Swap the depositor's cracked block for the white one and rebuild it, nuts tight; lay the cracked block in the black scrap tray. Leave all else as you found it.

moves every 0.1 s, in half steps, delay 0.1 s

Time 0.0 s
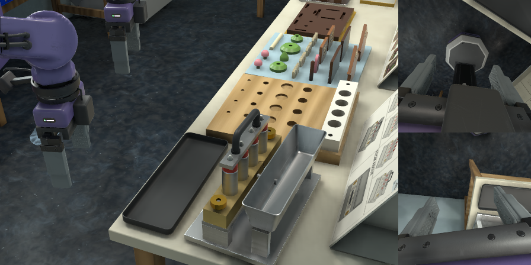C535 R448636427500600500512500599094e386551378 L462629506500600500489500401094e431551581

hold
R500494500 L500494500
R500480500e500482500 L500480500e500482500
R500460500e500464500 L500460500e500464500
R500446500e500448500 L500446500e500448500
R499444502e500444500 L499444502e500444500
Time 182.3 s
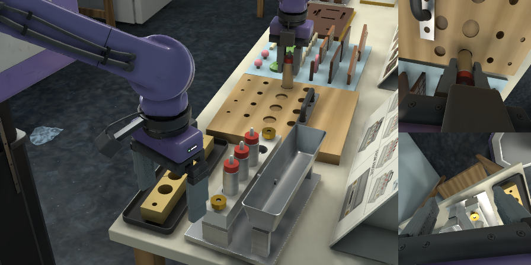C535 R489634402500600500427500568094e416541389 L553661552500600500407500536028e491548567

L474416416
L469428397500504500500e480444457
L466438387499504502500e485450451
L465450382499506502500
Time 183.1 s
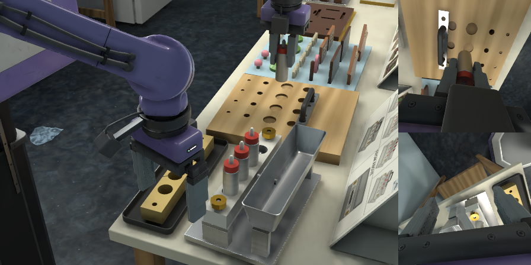C535 R489634402500600500427500568094e416541389 L543640517501600501409500540028e487533551

L463478372499504502500
L463484372499504502500
L463490372499504502500e508494425
L463496372497506500500e508496418
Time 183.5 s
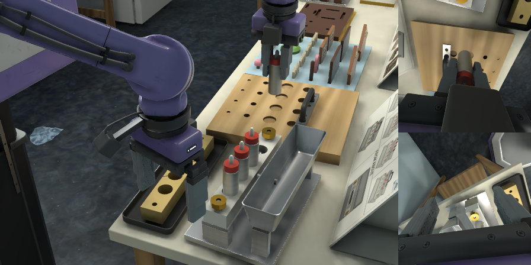C535 R489634402500600500427500568094e416541389 L537637496500600501410500543028e488531540

L463504372e511504415
L465520379498504499500
L468538389
L475548415498502499500
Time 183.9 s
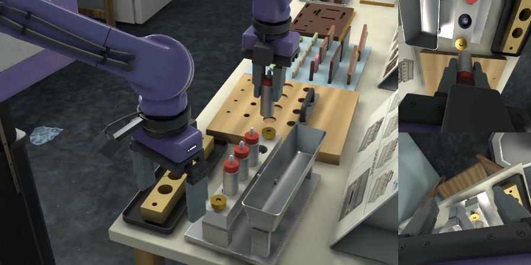C535 R489634402500600500427500568094e416541389 L531638475500600501411500545028e490532525

L485548445
L494536475
hold
hold
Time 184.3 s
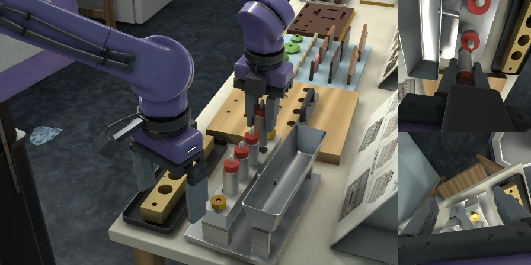C535 R489634402500600500427500568094e416541389 L528646465500600500411500546028e493536518

hold
hold
hold
L498500499
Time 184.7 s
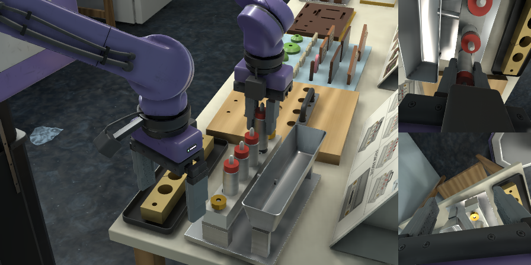C535 R489634402500600500427500568094e416541389 L528646465500600500411500546028e493536519

L497502500
L497506500
L497510500
L498512499
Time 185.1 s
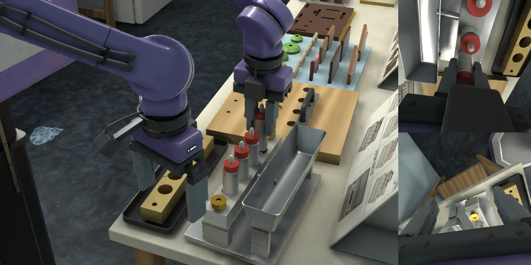C535 R489634402500600500427500568094e416541389 L528647465500600500411500546028e493537518

L500514500
L500512500
L500514500
L500512500
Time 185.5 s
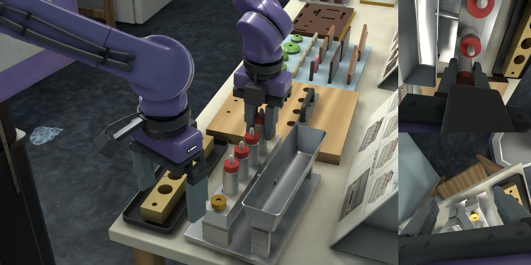C535 R489634402500600500427500568094e416541389 L528649465500600500411500546028e494538517

L500514500
L500512500
L500514500
L500510500
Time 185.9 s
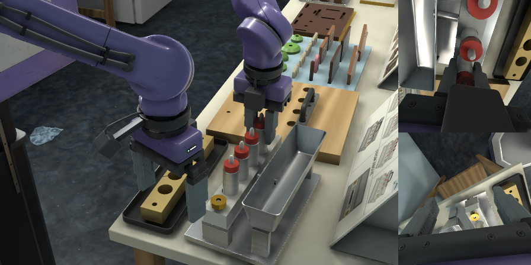C535 R489634402500600500427500568094e416541389 L528652465500600500411500546028e495539517

hold
L497502500
hold
hold
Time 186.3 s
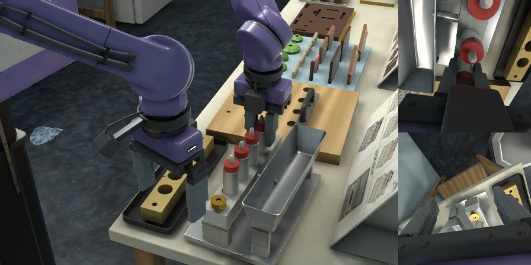C535 R489634402500600500427500568094e416541389 L528653465501600500411501546028e495539516

hold
L500500500
L500500500500500500517
hold
hold
